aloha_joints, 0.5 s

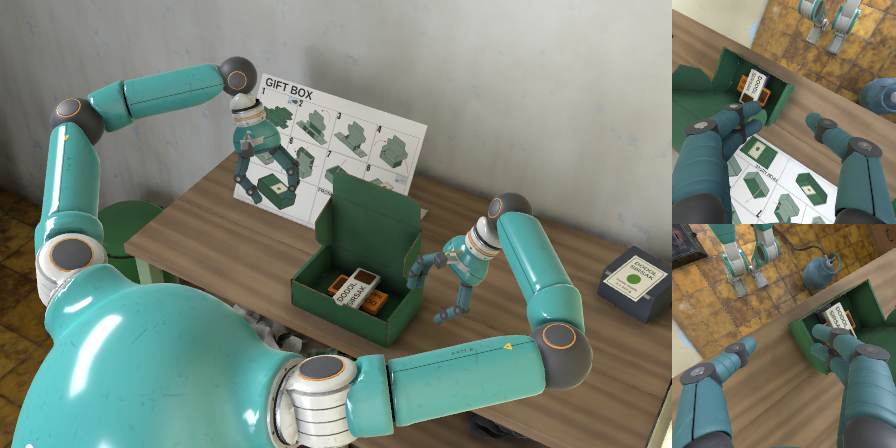R joints 100 79 -68 96 126 -85 -26, 476 -209 936, -25 44 -86, 46 84 30, 62, tips 0 -40 146, 12 39 147, -12 39 147. L joints 116 71 -70 93 122 -87 -16, 505 147 1013, -12 -36 -93, -41 87 -28, 48, tips 0 33 145, 12 -33 147, -12 -33 147. Torso joints 396. Base. Camera -531 -625 2032, 65 39 -65, 52 -86 0
[2.022, 1.240, -1.227, 1.632, 2.131, -1.524, -0.274, 0.38, 0.000, 0.033, 0.145, 0.012, -0.033, 0.147, -0.012, -0.033, 0.147, 1.745, 1.382, -1.179, 1.674, 2.207, -1.479, -0.450, 0.49, 0.000, -0.040, 0.146, 0.012, 0.039, 0.147, -0.012, 0.039, 0.147, 0.396, 0.000, 0.000, 0.000]

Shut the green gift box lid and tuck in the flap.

[2.134, 0.984, -1.238, 1.293, 2.141, -1.469, 0.107, 0.17, 0.000, 0.014, 0.141, 0.012, -0.018, 0.145, -0.012, -0.017, 0.145, 1.676, 1.289, -1.172, 1.433, 2.375, -1.415, -0.267, 0.46, 0.000, -0.038, 0.146, 0.012, 0.036, 0.147, -0.012, 0.036, 0.146, 0.396, 0.000, 0.000, 0.000]
